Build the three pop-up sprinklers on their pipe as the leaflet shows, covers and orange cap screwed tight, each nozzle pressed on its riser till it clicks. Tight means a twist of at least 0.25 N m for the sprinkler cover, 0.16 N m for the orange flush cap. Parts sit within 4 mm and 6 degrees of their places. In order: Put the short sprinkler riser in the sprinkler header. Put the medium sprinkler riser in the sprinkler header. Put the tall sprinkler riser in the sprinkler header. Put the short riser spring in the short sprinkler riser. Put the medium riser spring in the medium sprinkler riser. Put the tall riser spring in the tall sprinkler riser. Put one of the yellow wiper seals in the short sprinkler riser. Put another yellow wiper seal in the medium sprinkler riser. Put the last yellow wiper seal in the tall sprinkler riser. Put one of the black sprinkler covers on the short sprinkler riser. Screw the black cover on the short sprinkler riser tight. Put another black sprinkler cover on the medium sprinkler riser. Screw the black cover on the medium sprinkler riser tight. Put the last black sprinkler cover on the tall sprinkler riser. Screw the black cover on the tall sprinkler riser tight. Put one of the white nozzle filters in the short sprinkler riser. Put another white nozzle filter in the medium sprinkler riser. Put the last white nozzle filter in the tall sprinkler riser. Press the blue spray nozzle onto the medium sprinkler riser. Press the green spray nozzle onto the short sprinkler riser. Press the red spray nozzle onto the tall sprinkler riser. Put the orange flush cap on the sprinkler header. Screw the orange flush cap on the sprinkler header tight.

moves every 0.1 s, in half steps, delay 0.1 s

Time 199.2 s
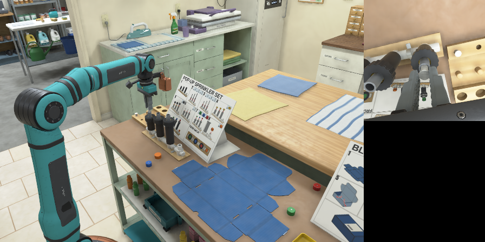C530 R455659568500600500440500580016

hold
hold
R500498498
hold
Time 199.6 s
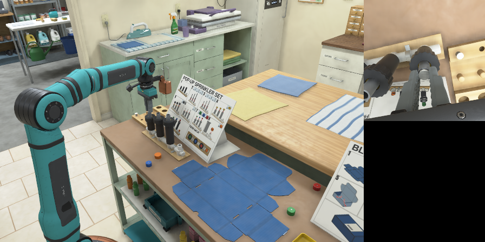C530 R455662568500600500440500580016

hold
R500498498500500500517
hold
hold
hold
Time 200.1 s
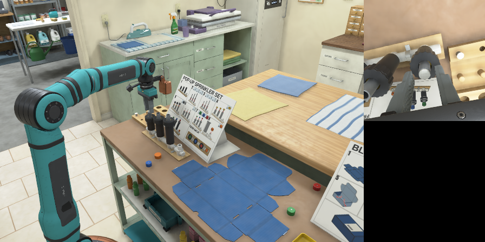C530 R455662568500600500440500580033

R498486500
R496466504
R484452523
R467454555
R447472587
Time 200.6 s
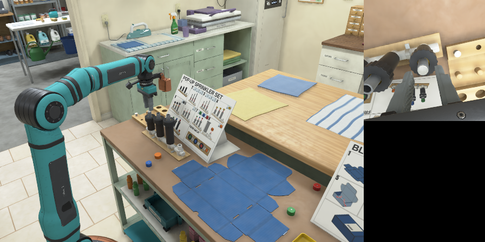C530 R454658569500600500440500580033

R439496606
R433516610
R435532610
R437546606
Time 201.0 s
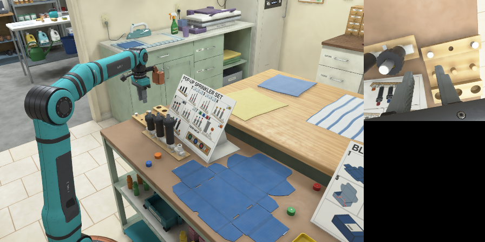C530 R445656586500600499440501580033

R440558601
R445572591
R454584576
R468584553
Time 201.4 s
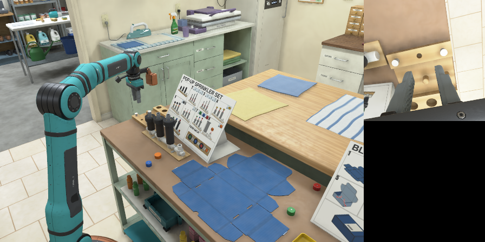C530 R434665604500600499440501580033

R482570528
R493544511
R498520500
hold
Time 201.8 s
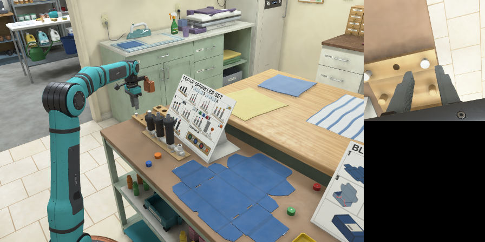C530 R429679612500600499440501580033

hold
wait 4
R502496496
hold
hold
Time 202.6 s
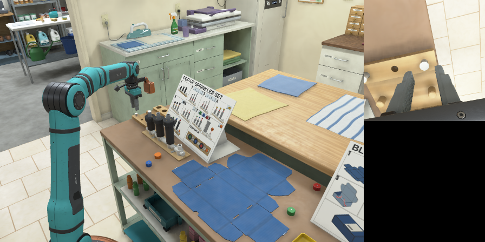C530 R429680612500600500440500580033

R502498498
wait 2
R500508498
R500520498
R500532498
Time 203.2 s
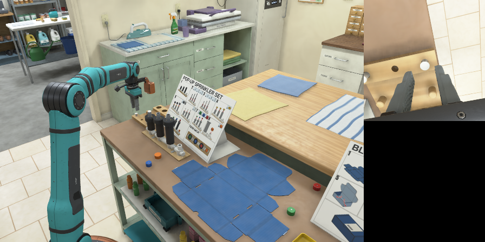C530 R429681612500600500440500580033

R500534498
R500528498502500500500
R500520498
R502510498
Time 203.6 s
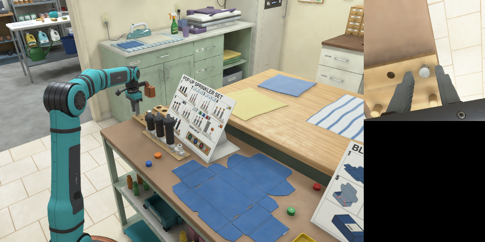C530 R429687612500600500440500580033

R502504498
hold
hold
R500498498500500500478
hold
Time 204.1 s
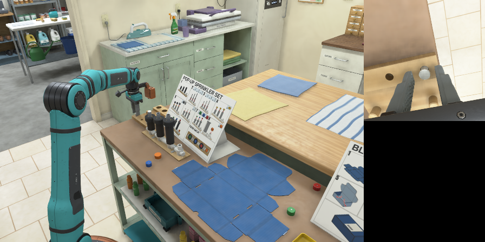C530 R429688612500600500440500580033

hold
hold
R500494498
R500480498500500500494
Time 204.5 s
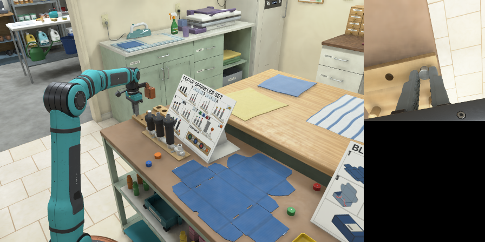C530 R429688612500600500440500580016

R500460496
R502434496
R503412492
R511394485
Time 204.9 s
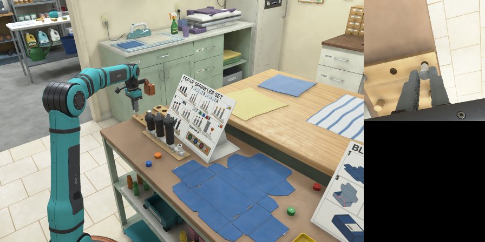C530 R429681612500600500440500580016

R516384473
R525384458
R533390443
R542402430
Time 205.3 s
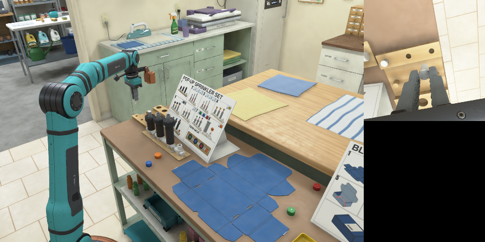C530 R433661607500600500440500580016

R549412420
R555424411
R558436405
R562448398
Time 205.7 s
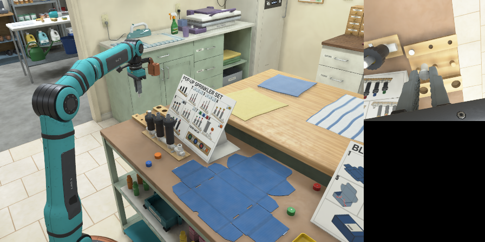C530 R440647595500600500440500580016

R565458394
R565466392
R567476392
R567484392
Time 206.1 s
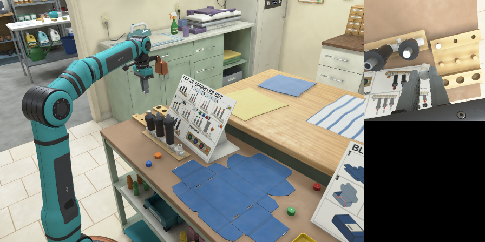C530 R453639575500600501440499580016

R565496392
R560514401
R553530411
R537540441
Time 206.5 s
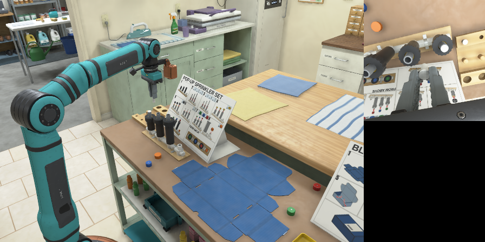C530 R464639556500600501440499580016

R519540468
R505528490
hold
hold
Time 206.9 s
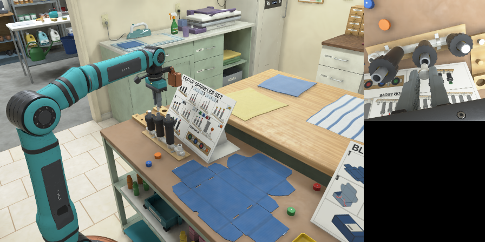C530 R468646551500600500440500580016

R498496498
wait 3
R498498500
R496498500
hold
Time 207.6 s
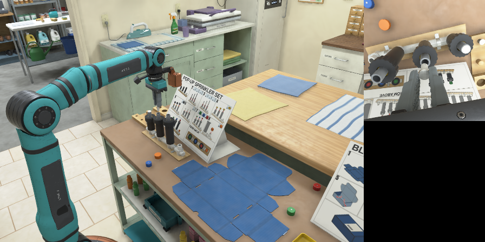C530 R468646551500600500440500580016

hold
hold
R498508498
R498518498
R498522498
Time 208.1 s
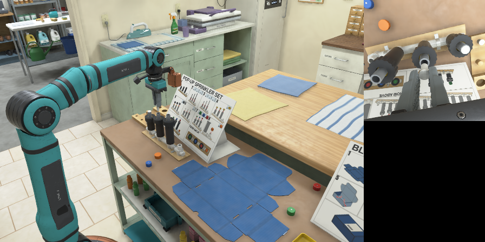C530 R468646551500600500440500580016

R498520498
R498524498
R498530498
R498530500
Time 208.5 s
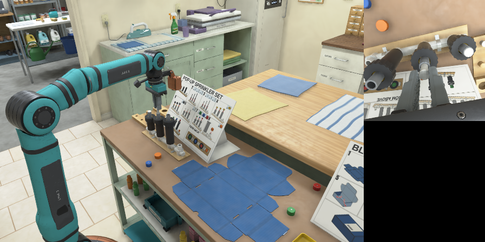C530 R468651551500600500440500580016

R498524498
R498514498
hold
hold
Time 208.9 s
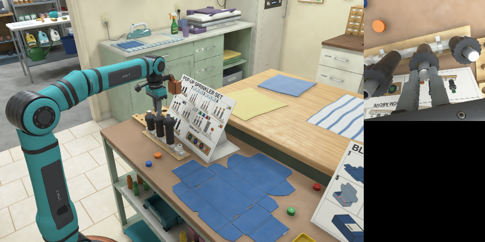C530 R468656551500600500440500580016

hold
R500498498500500500517
hold
hold
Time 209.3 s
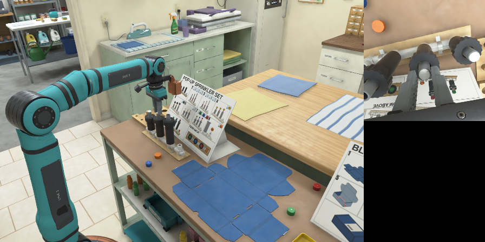C530 R468656551500600500440500580031

hold
R498494500
R496480502500498500500
R493464509500496500500
R479460534500490500500
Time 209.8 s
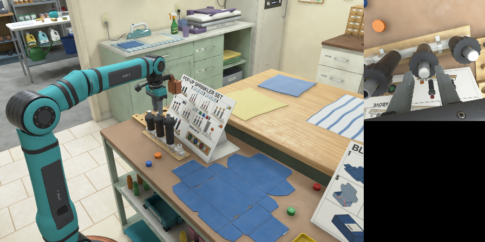C530 R468654551500600500439500579033

R463470563500484500500
R449496589500474500500
R444520599500470500500
R444542599500466500500
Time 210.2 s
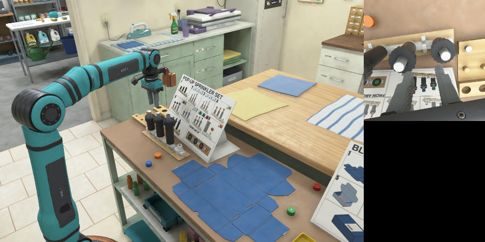C530 R461651563500600500431500572033

R446558597502464502500
R449572589502464502500
R455582580502466502500
R463590563500470500500
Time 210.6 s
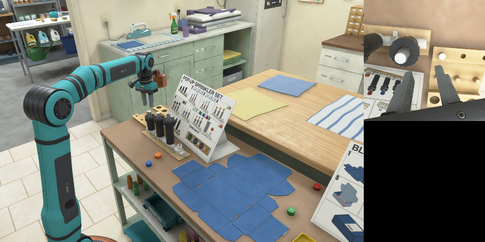C530 R452661580500600500417500555033

R474592546502474500500
R484578525502482500500
R493558511502488500500
R496530502
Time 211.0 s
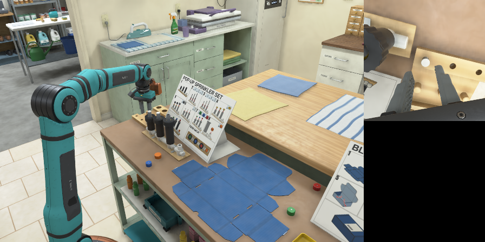C530 R447677588500600500409500542033

hold
R500500498
hold
hold
hold
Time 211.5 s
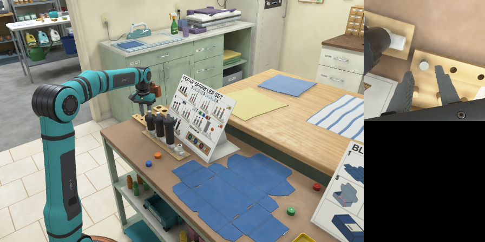C530 R447680588500600500409500541033

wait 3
R500508498
R500520498
R500532498
R500532498
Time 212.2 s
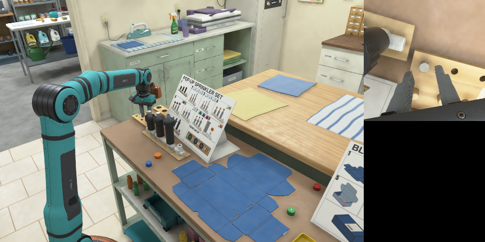C530 R447682588500600500409500541033

R500528498
R500522498
hold
hold
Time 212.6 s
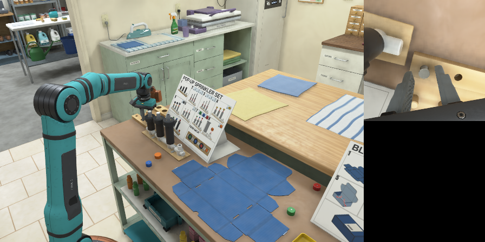C530 R447688588500600500409500541033

hold
R500498498500500500478
hold
hold
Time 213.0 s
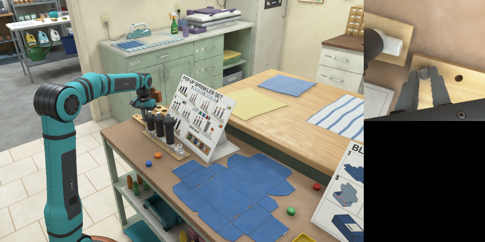C530 R447688588500600500409500541016

hold
R500496498
R500482498500500500494
R500462498
R500436496500502500500
R501416494500506500500
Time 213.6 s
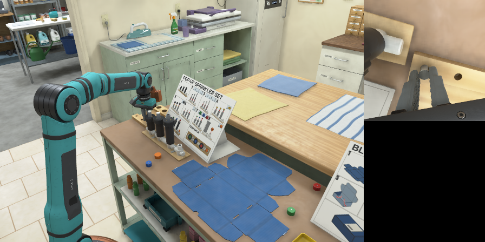C530 R448686588500600500409500541016

R505398490500510500500
R509386483500512500500
R516382473500514500500
R523384460500518502500
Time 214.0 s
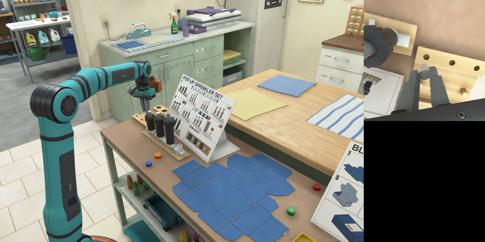C530 R448669587500600500411500545016

R532392447500520502500
R539400437500522500500
R544410426500522500500
R549418418498522498500
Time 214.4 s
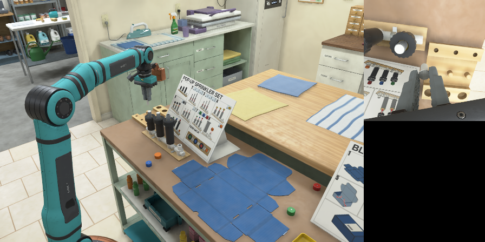C530 R453650579499600501417499555016

R553432409498522500500
R556444405498522500500
R560454399500522500500
R561464396500522498500
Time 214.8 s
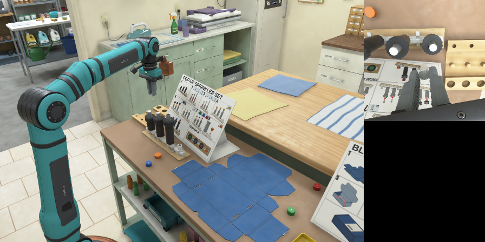C530 R463637564499600500425499566016

R563476394500520498500
R561490394498518498500
R558510403498516500500
R549528416498512498500
